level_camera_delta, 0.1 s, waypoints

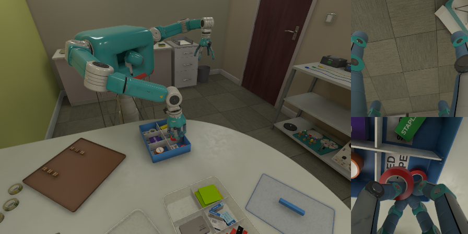R 17 562 659, 13 99 -2, 97 -13 -20, 4, tips 0 -14 122, 11 0 122, 0 3 121, -11 0 122. L 205 369 1310, 0 100 0, -57 0 -82, 126, tips 0 73 123, 73 0 123, 0 -73 123, -73 0 123. Base. Camera 645, 0 56 83, 100 0 0

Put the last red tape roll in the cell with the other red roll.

R500513501501501503496t500509495i489499494m501496498r511499494 L501500500500500500500 B500500500
